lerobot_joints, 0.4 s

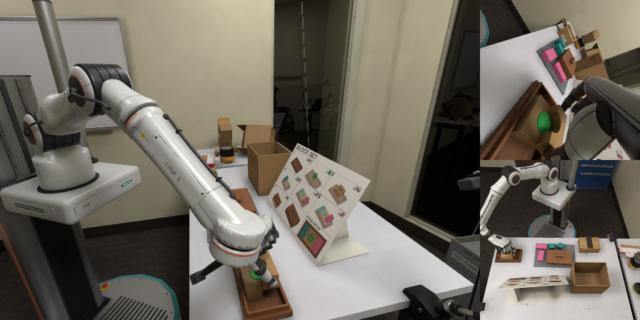R joints 15 65 66 -105 -89 38, 718 11 814, 35 30 -89, -51 86 9, 57, tips 21 13 177, 22 118 178, 9 64 89, -14 61 79, -31 60 72. Torso joints 578. Camera 836 -483 1295, -32 89 -34, 94 33 -4
{"j1.pos": 14.8, "j2.pos": 64.9, "j3.pos": 65.8, "j4.pos": -105.2, "j5.pos": -89.1, "j6.pos": 38.1, "grip.pos": 42, "thumb_x.pos": 20.9, "thumb_y.pos": 12.7, "thumb_z.pos": 176.8, "index_x.pos": 21.7, "index_y.pos": 118.4, "index_z.pos": 178.1, "middle_x.pos": 8.8, "middle_y.pos": 63.9, "middle_z.pos": 88.6, "ring_x.pos": -14.2, "ring_y.pos": 61.1, "ring_z.pos": 79.1, "little_x.pos": -31.3, "little_y.pos": 59.5, "little_z.pos": 72.0, "t1.pos": 578.4}

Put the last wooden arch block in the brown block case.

{"j1.pos": 14.7, "j2.pos": 65.9, "j3.pos": 65.3, "j4.pos": -105.3, "j5.pos": -88.6, "j6.pos": 37.5, "grip.pos": 31, "thumb_x.pos": 22.3, "thumb_y.pos": 32.9, "thumb_z.pos": 174.8, "index_x.pos": 22.5, "index_y.pos": 99.2, "index_z.pos": 176.2, "middle_x.pos": 8.9, "middle_y.pos": 63.9, "middle_z.pos": 88.6, "ring_x.pos": -14.3, "ring_y.pos": 60.9, "ring_z.pos": 79.2, "little_x.pos": -30.8, "little_y.pos": 59.5, "little_z.pos": 72.1, "t1.pos": 578.5}
